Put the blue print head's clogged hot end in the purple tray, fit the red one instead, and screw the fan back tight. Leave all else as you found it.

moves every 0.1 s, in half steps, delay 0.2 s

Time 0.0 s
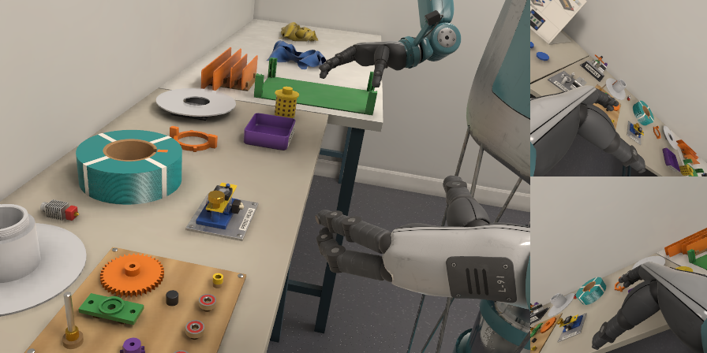C527 R549566491446539425420502559096t515488623i521606624m504606625e586487540 L534554342487517598593467518096t515512623i521394624m504394625e627557329

hold
B503497498
B512488491
B523476483
B532467477
B536462474
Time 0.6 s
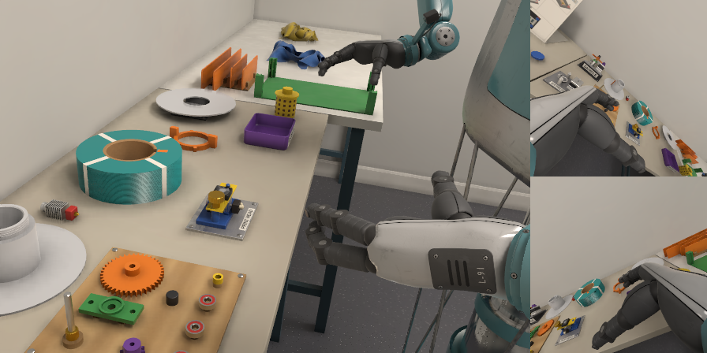C527 R547566495444539427421502561096t515488623i521606624m504606625e585487542 L530554346489517598593467516096t515512623i521394624m504394625e623557331

B536462474
B531468478
B522477484
B510489492
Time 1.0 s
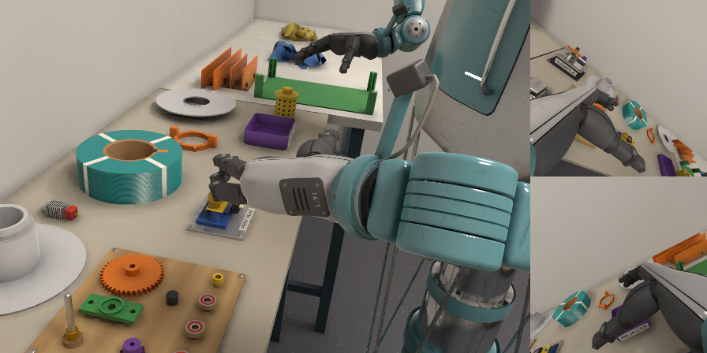C527 R535566514439539431426502567096t515488623i521606624m504606625e577487557 L506554368497517598594467509096t515512623i521394624m504394625e600557344

hold
hold
hold
hold
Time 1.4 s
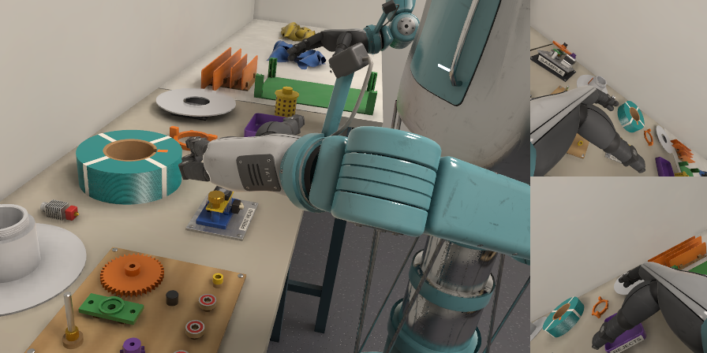C527 R533566520438539432427502568096t515488623i521606624m504606625e575487564 L501554374499517599594467507096t515512623i521394624m504394625e591557350

hold
hold
hold
hold
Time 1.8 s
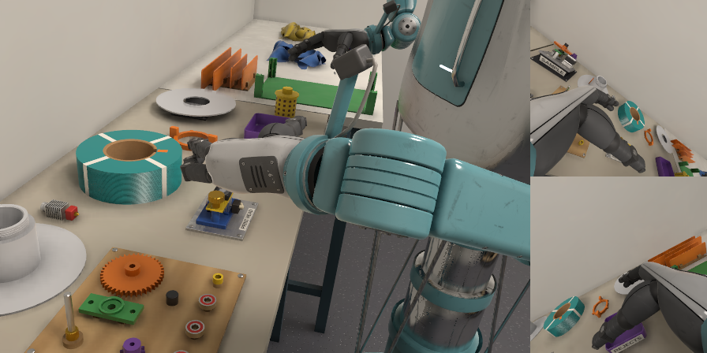C527 R533566520438539432427502568096t515488623i521606624m504606625e575487563 L501554373499517599594467507096t515512623i521394624m504394625e591557350

hold
Rm500497500
Ri498500500m500480498
Ri496500500m500453483
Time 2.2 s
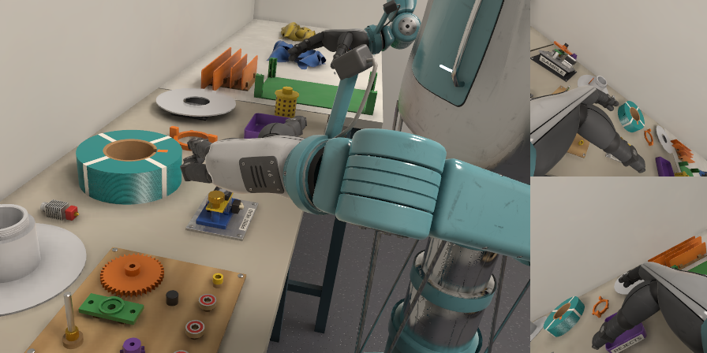C527 R533566520438539432427502568096t515488623i521606624m504606625e575487563 L501554374499517599594467507096t515512623i521394624m504394625e591557350

Ri495500500m502444459
Rm502461454
Ri498500500m502485467
hold
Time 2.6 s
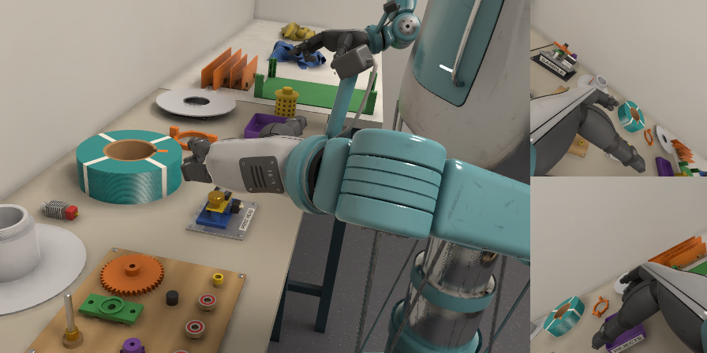C527 R533566520438539432427502568075t515488623i517605624m505551597e575487563 L501554374499517599594467507096t515512623i521394624m504394625e591557350

hold
Rt500501500i499499500 L497500508495502509500t500499500i500501500m500501500
Rt500506501i499493501 L492500521490504517500t500494501i500506501m500507500e504498496
Rt500511501i500489501 L487500535483508530500t500489501i500511501m500512500e505498491
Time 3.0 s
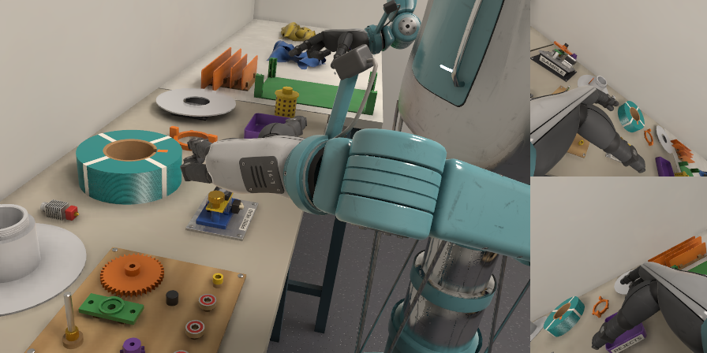C527 R533566520438539432427502568072t515488623i516605624m506544575e575487563 L501554374499517598594467507096t515512623i521394624m504394625e591557350

Rt500515501i500486501 L486504544476510542500t500485501i500514501m500512500
Rt500513500i500487500 L484508548470514549500t500487500i500512500m500512500
Rt500512500i500487500 L484508546469518551500t500488500i500511500m500512500
Rt500513500i500488500 L484510542469522551500t500488500i500511500m500512500e485496485
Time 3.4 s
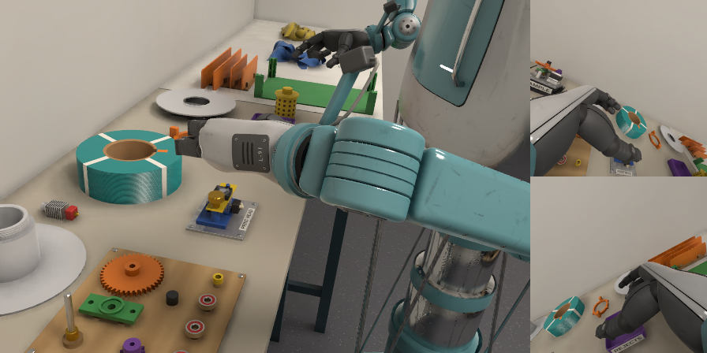C527 R533566519438539432427502568051t515501624i515591625m506544575e575487563 L498555381499531595600492504076t515499625i521408626m504406625e592557350

Rt500514500i500488500 L486512540470526549500t500487500i500512500m500512500e480494478
Ri500495500 L487514537470528547500t500495500i500502500m500501500
Rt500502500i500495500 L487514537470530547500t501480496i500512498m500506498
Rt500501500 L489516535468532545500t500499500i500503500m500504500
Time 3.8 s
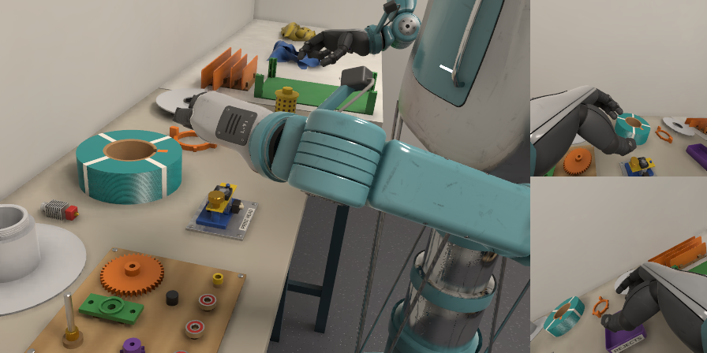C527 R533566519438539432427502568028t515517624i515576625m506544575e575487563 L495558390499551586595527485047t515484624i521422626m504421625e588557349

Rt500502500i500496500 L489516533468534543500t500492499i500508499m500505500
Rt501517497i502484497m500500498 L489516533470538539500t502478494i499517496m500510498
Rt500502500i500497500m500500499 L489518533469540537500t500504500i500498500m500501500
Ri500504500m500500501 L489520531469542535500t499510502
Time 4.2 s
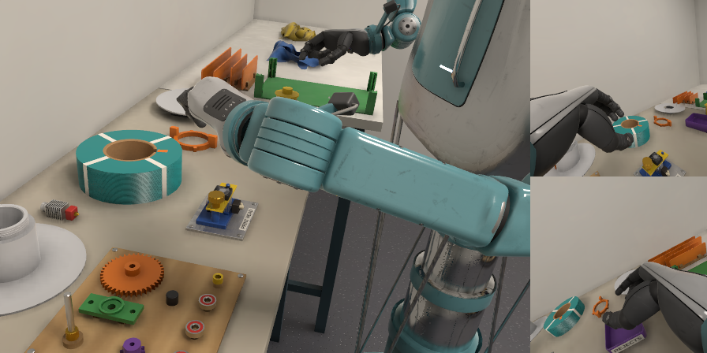C527 R533566519438539432427502568023t515520624i515572625m506544574e575487563 L493562397499569572575548455033t516475623i521429625m504425625e580556348

Ri499509501m500500501 L489520531469544535500
L491520531469546531500
L491522531469546529500
L491524531470548525500
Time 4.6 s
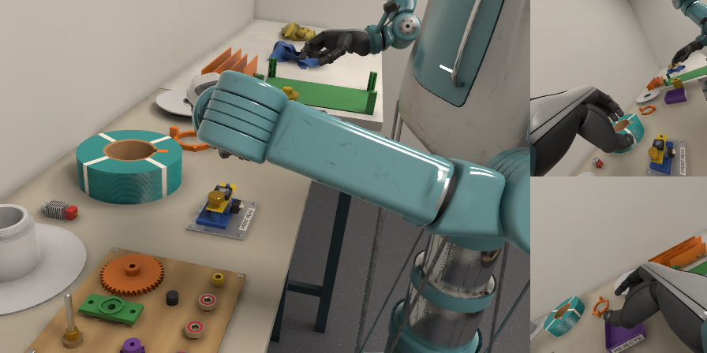C527 R533566519438539432427502568021t515522624i516572625m506544574e575487563 L490567403499583555543550425038t515479624i521426625m504426625e569552347

L491526531470550523500
L489528529470552519500
L491530531469552517500
L491534531469552515500
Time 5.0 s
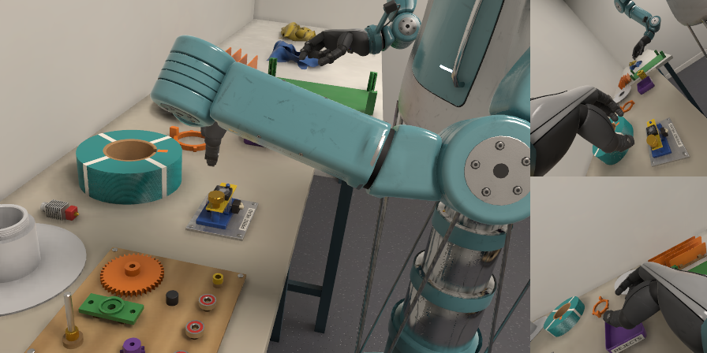C527 R533566519438539432427502568022t515521624i515573625m506544574e575487563 L489573409500593536504535407040t515480625i521426625m504426625e555546349

L491538531469554511500
L491540529471552509500
L491540529472548507500
L494534521480536502500
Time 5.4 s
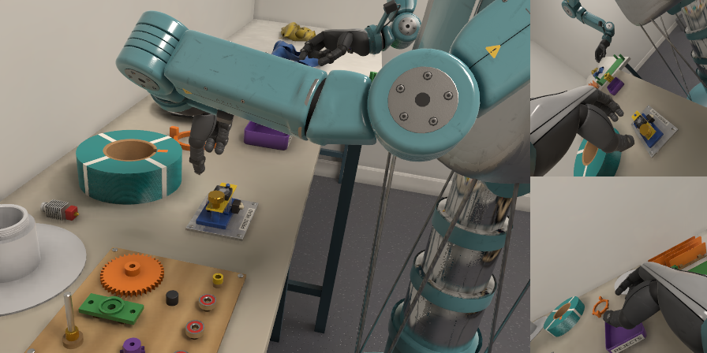C527 R533566519438539432427502568022t515521624i515573625m506544574e575487563 L486581414500599514464513408040t515480625i521426625m504426625e541536358

L497522512488522501500
L498512504494510501500
L498506502496504500500e493486507
Le494490499
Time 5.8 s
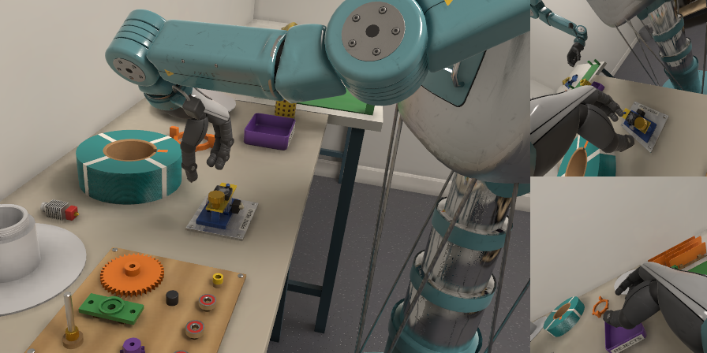C527 R533566520438539432427502568022t515521624i515573625m506544574e575487563 L485587418500600501443501418040t515480625i521426625m504426625e532527371

hold
hold
L510506495t500495500i500502500m500502500
L519512492i500504500m500504500
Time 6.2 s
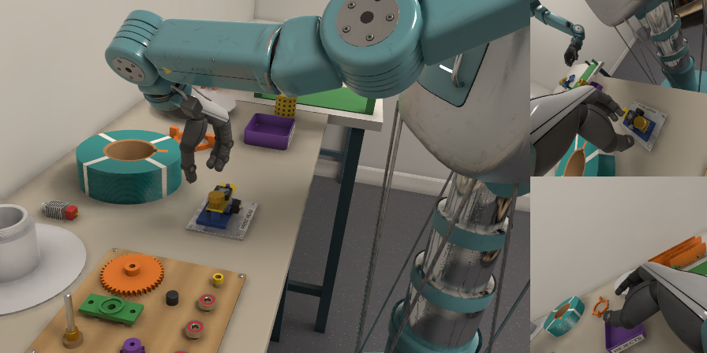C527 R533566519438539432427502568022t515521624i515573625m506544574e575487563 L485587418500600500443500418040t515480625i521426625m504426625e530525372

L525520492m500504500
L524524494i500504500m500504500
L516528497t501492499i500503500m500501500
L506528497t500500499i500501500m500501500
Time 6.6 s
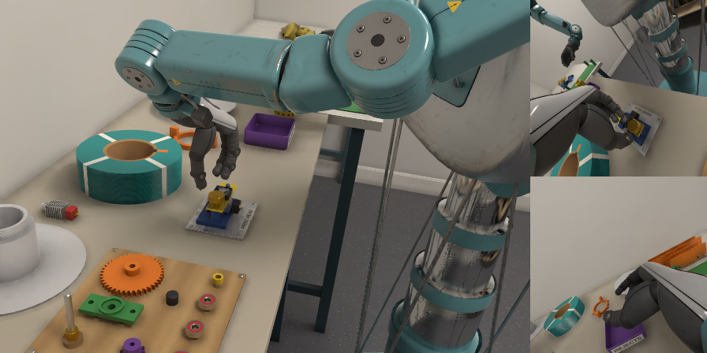C527 R533566519438539432427502568022t515521624i515573625m506544574e575487563 L490591416500600500443500418031t515476625i521430625m504430625e534530368

L500526500t500501500
L500522500
L500512500
L500504500
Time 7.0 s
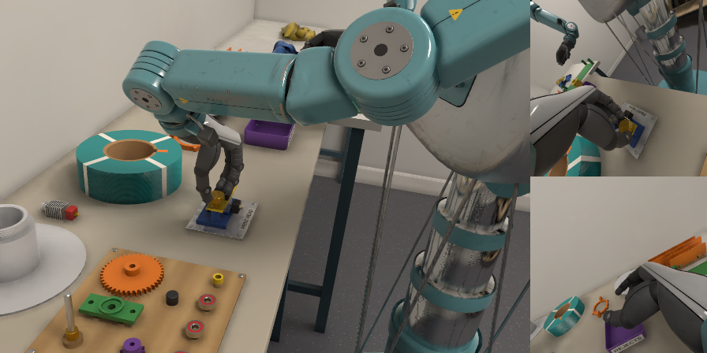C527 R533566519438539432427502568022t515521624i515573625m506544574e575487563 L490596416500600500443500418028t515474624i521431625m504431625e535531369

hold
Lm500500501
hold
Lt500495500i500504500m500504500
L498502500500498500500m500505500
L498502500500494500500t500495500i500504500m500505500
L500500500500490500500t500496500i500501500m500504500
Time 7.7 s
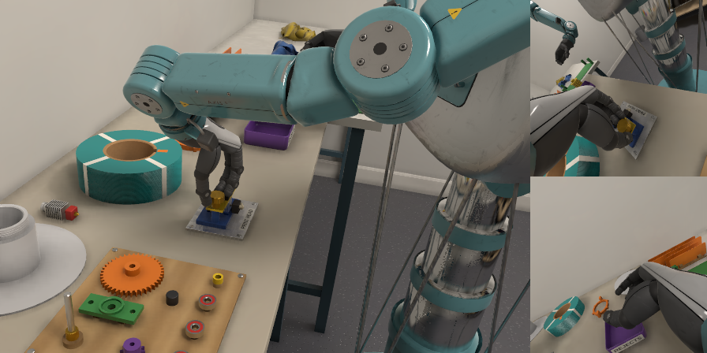C527 R533566519438539432427502568022t515521624i515573625m506544574e575487563 L490597416500600500443500418027t515474624i521432625m504432625e534531370

L500500500500468500500t500501500i500499500m500505500
L500502502500430500500t500499500i500501500m500501500e550550435
L502502502500402500500t501490497i500506498m500501499
L504500502500390500500t502481494i500511497m500503498
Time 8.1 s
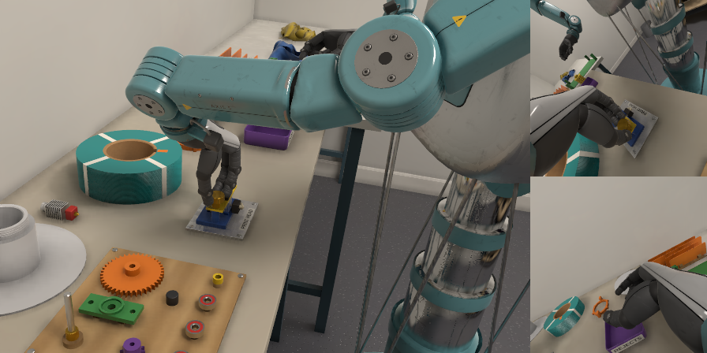C527 R533566520438539432427502568022t515521624i515573625m506544574e575487563 L490597416500600500452500412021t515471625i521434625m504437625e537533367

L502500502500388500500t504477492i499513496m500506497
L500498504502386500500
L501498506502386502500m500506498e588552520
L499498506502386502500i499513496
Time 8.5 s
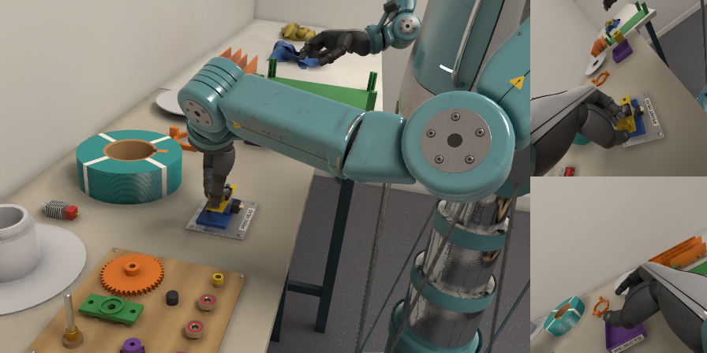C527 R532566519438539432427502568022t515521624i515573625m506544574e575487563 L490597416500600499525499403017t513469624i522436625m504438625e553545354

L499498506500386502500t506478492e567538572
L499498506498386500500e534520561
L497498506500386500500e499502550
L495498507500386502500e482494562
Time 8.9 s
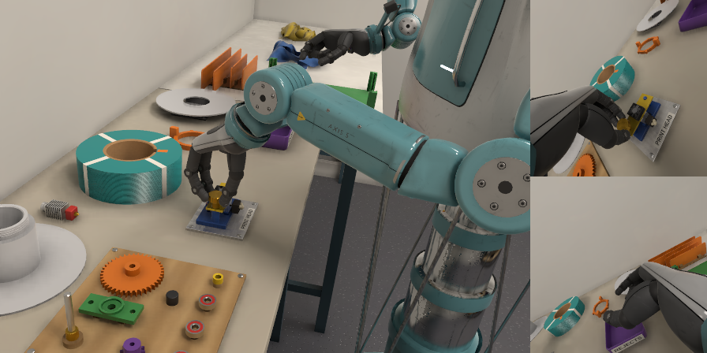C527 R533566519438539432427502568022t515521624i515573625m506544574e575487563 L490597416501600500588499452017t513469624i521436625m504439625e569555361

L495498507498388502500e462484568
L495498507498392500500e440470562
L493498507498414502500e438466546
L492498505498450502500e458474528
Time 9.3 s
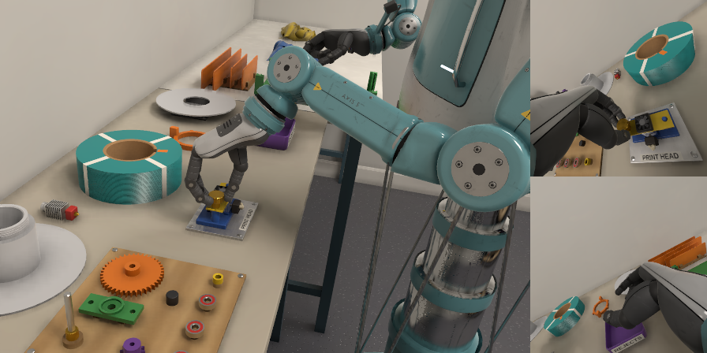C527 R533566519437539432427502568022t515521624i515573625m506544574e575487563 L491597416501600501595499532017t513470624i521436625m504440625e567554373

L492498505498480500500t509477492i500511496e475486510
L492498505500494500500e482490502
L492498505500498500500e486492497
Le488492497
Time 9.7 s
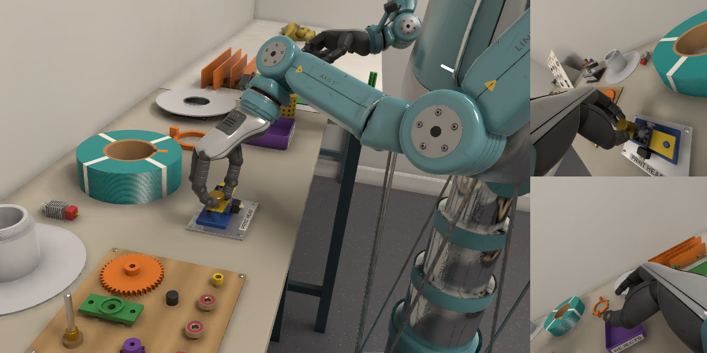C527 R533566519438539432427502568022t515521624i515573625m506544574e575487563 L490597416500600500573500568017t512470624i521437625m504439625e557550378

hold
hold
L498500500500500500500
hold
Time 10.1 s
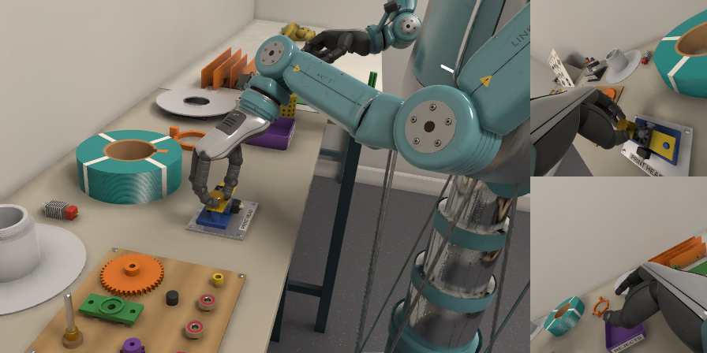C527 R533566519438539432427502568022t515521624i515573625m506544574e575487563 L490597416500600500573500569017t512470624i521437624m504439625e556549378

hold
hold
L500500500500500500500t509477492i499513496
hold
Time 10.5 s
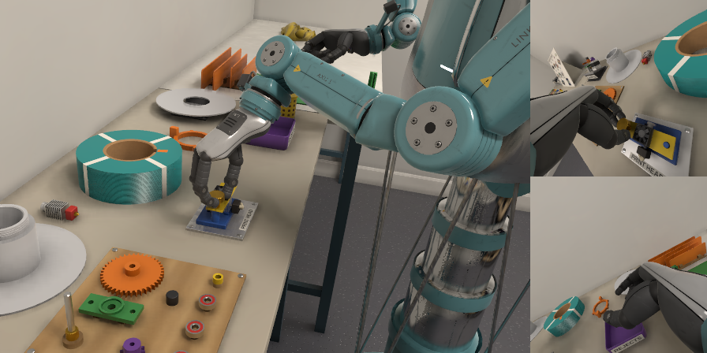C527 R533566519438539432427502568022t515521624i515573625m506544574e575487563 L491597416500600500572500569017t514469624i521436625m504439625e557549377

hold
hold
Lt505478492m501504498
L494500503500504500500t502489497i499507498m500502499
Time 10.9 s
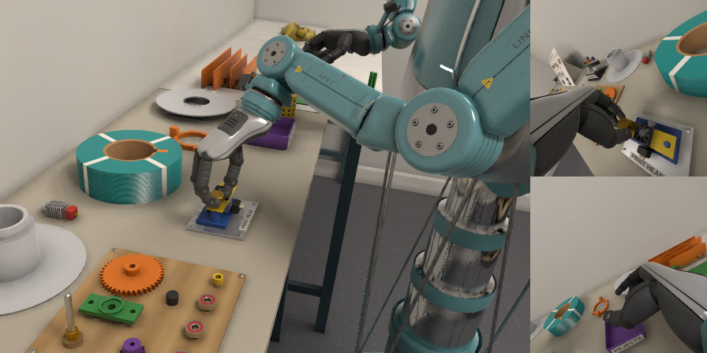C527 R533566519438539432427502568022t515521624i515573625m506544574e575487563 L491597416500600500572500569016t517469624i521435625m504440624e557549377

L490498505498510500500t499500500i500501500m499500500e487494493
L490496505498536500500t500501500i500499500m500499500e482492459
L492496505500576500500t501501500i501498500m500498500e486494415
L498498502500604498500t501501500i500497500m501498500e491492388
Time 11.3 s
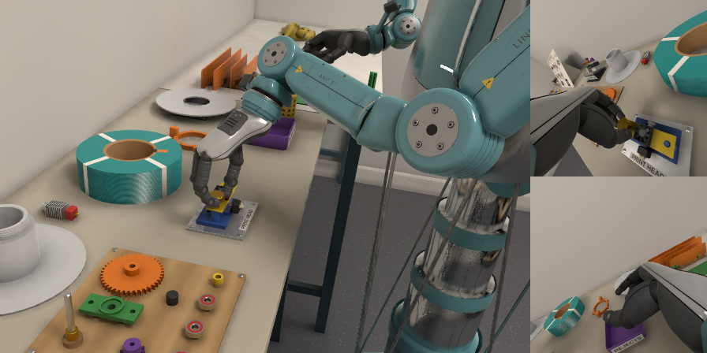C527 R533566519438539432427502568022t515521624i515573625m506544574e575487563 L490597416499600500576501565019t515471624i521435625m503439625e555549373

L504498500500614498500i500498500
L504498498498616498500t500500499i500501500
L502500498500616500500
L502502500500614500500
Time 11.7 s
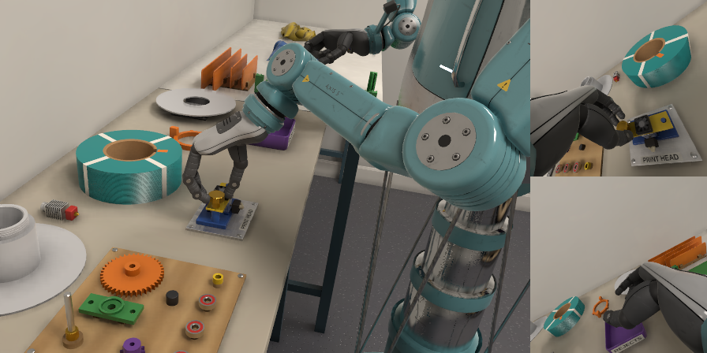C527 R533566519438539432427502568022t515521624i515573625m506544574e575487563 L490596417500600500600500509023t517473625i521432625m504436625e554547356

L502500498500610498500
L502500496500604498500m500500499
L498500496502592500500
L497500494502584500500
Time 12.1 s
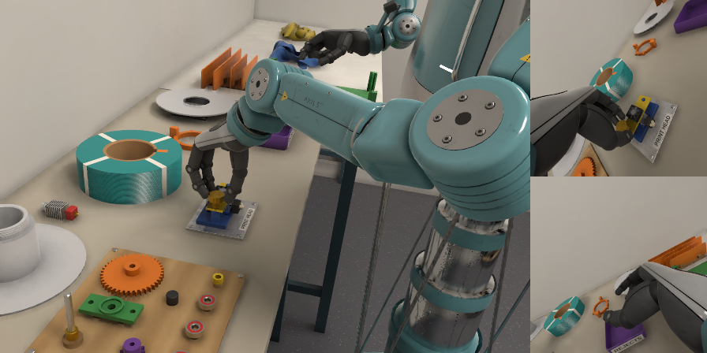C527 R533566519438539432427502568022t515521624i515573625m506544574e575487563 L491597417500600499575499434023t517473624i521434625m504436625e547536340

L498500496500584500500
L498500498500586500500m499501500
L498498500500588500500
L500498498500596500500
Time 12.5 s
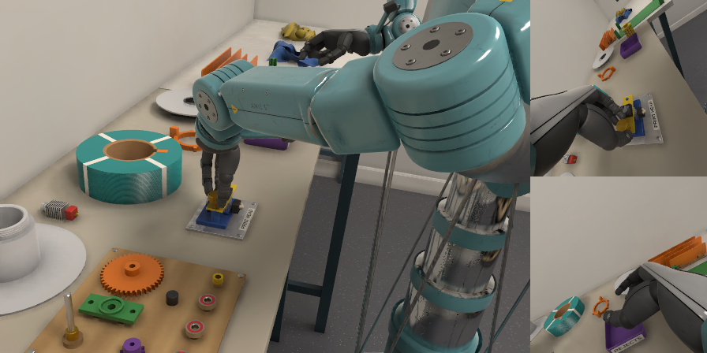C527 R533566519438539432427502568022t515521624i515573625m506544574e575487563 L491597416500600499513499401023t517473624i521434625m504435624e536526344

L500498498500600500500i500501500m500501500
L500498500502572500500
L500498500500532498500m501501500
Lm501499500
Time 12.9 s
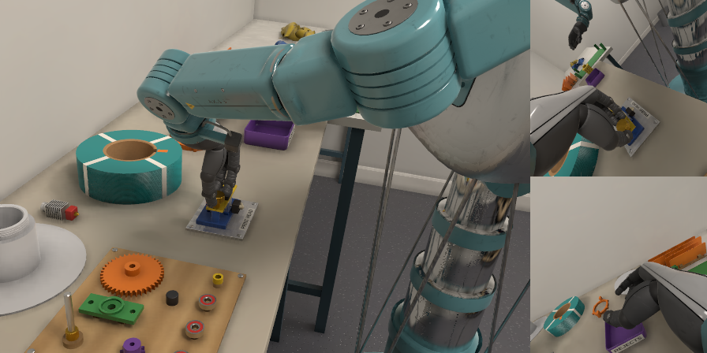C527 R533566519438539432427502568022t515521624i515573625m506544574e575487563 L491596416500600500454500411023t517473624i521434625m503436625e531524358

hold
Lm500499500
hold
Lt498500501i500501500m500500501
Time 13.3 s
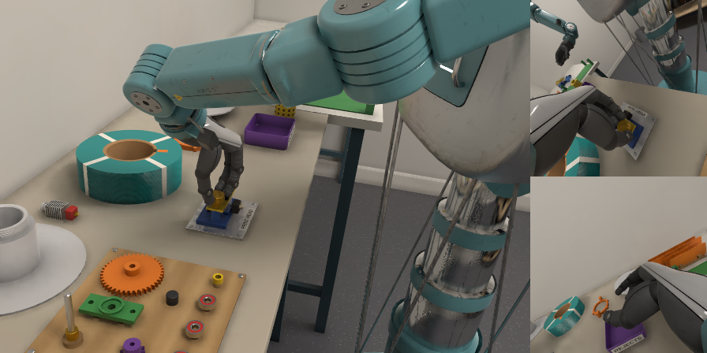C527 R533566519438539432427502568022t515521624i515573625m506544574e575487563 L491596416501600500442500418023t517473624i521435625m504436624e529523364

L500502500500498502500t498497501i500504500m500503501
L500502500500496500500m500504500
L500502500500494500500t500495500i500499500m500505500
L500502500500488500500t500496499i500502499m500501499
L500502500500456500500t501490497i499506498m501503498
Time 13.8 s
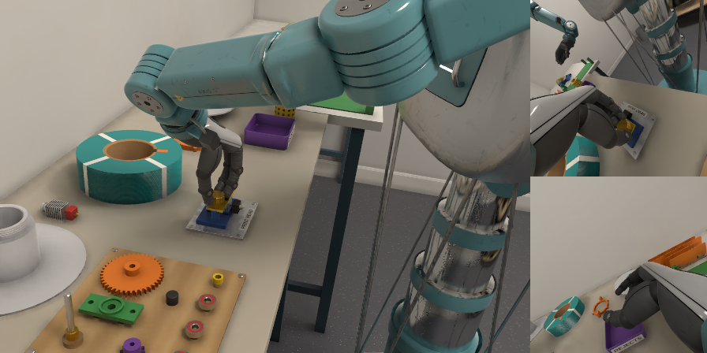C527 R533566520438539432427502568022t515521624i515573625m506544574e575487563 L491596416500600500444500417020t515472625i521436625m504437626e529523364

L500504500500416500500t502484495i499511497m501505498e531516401
L500502500500400500500t502482494i499512497m501506498
L502500500500406500500m500506498
L500502502500412500500i499512496e533510443
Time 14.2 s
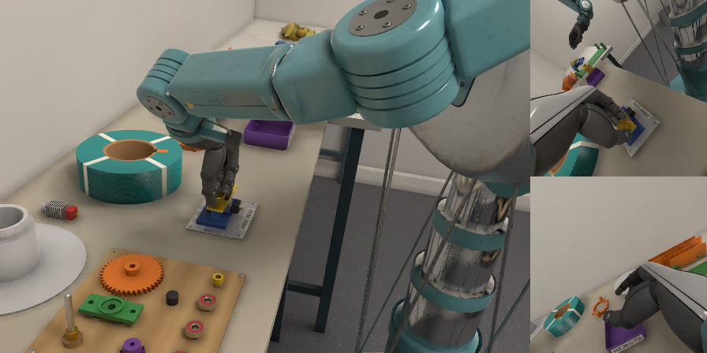C527 R533566520438539432427502568022t515521624i515573625m506544574e575487563 L491597416500600499472499404018t515470624i521436625m504437625e533525352

L500502502502416500500
L502500502502420500500
L502502502500418500500
L500502504500406500500
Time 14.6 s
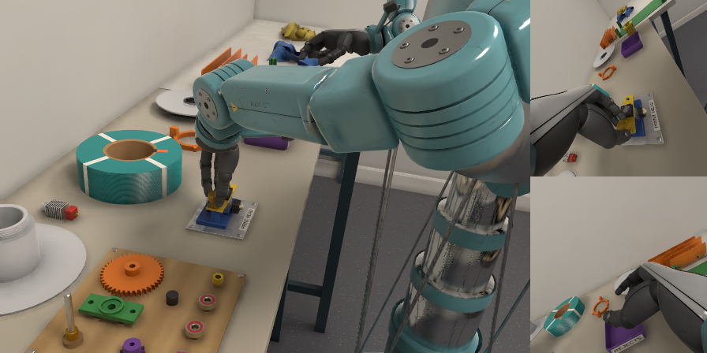C527 R533566519438539432427502568022t515521624i515573625m506544574e575487563 L491596416500600500543500410017t514470624i521437625m504438625e541528338

L498500502500394500500
L496500502500388502500
L496500502498386502500
L496500500498384500500
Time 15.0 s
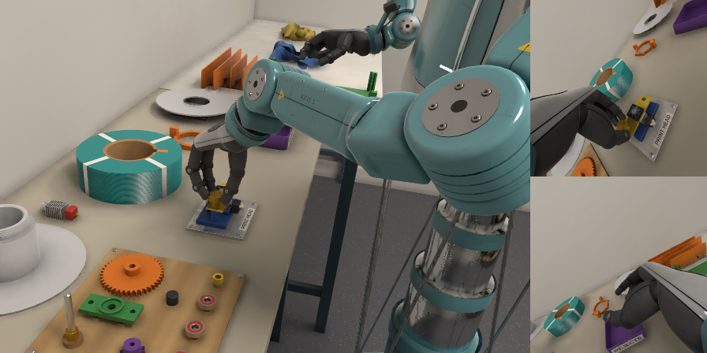C527 R533566519438539432427502568022t515521624i515573625m506544574e575487563 L491596416501600500586500449017t514470624i521437625m504438625e548538342

L496500500500384500500t504482495
L496500500500384500500e501510620
L498500500498398500500e486492604
L498500500496440498500
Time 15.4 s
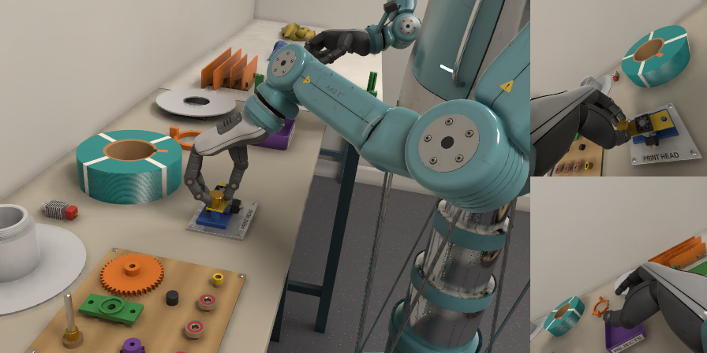C527 R533566519438539432427502568022t515521624i515573625m506544574e575487563 L490596416500600501596500528017t514471624i521438625m504438625e555549362

hold
hold
L500500500500500500500t505481494i500509497
hold
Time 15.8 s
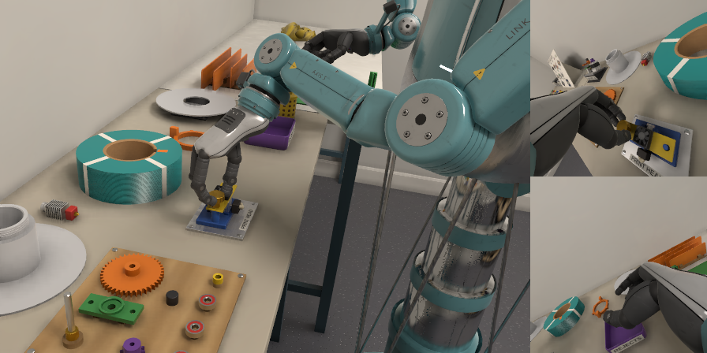C527 R533566520438539432427502568022t515521624i515573625m506544574e575487563 L490596416500600500573500569018t514471624i521438625m504438625e553547375

hold
hold
hold
L498500500500506498500t502490498i499505499m500502499
L498500502500518498500t499500500i500501500m500501500
